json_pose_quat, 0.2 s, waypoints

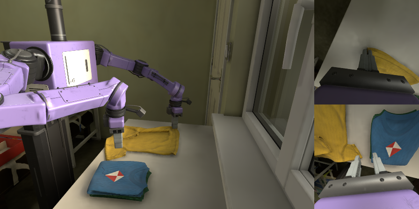R 375 -180 883, -6 16 -99, 34 -92 -17, 36. L 549 201 784, 0 -1 -100, 45 -89 1, 2. Base. Camera 642 -786 1258, -18 93 -33, 98 20 1
{"right": {"position": [0.375, -0.180, 0.883], "rotation": [0.084, -0.981, -0.175, 0.015], "gripper": 0.036}, "left": {"position": [0.549, 0.201, 0.784], "rotation": [0.006, 0.973, 0.232, -0.004], "gripper": 0.002}, "base": [0.000, 0.000, 0.000]}

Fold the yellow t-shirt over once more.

{"left": {"position": [0.558, 0.192, 0.803], "rotation": [-0.034, 0.984, 0.177, 0.004], "gripper": 0.000}}
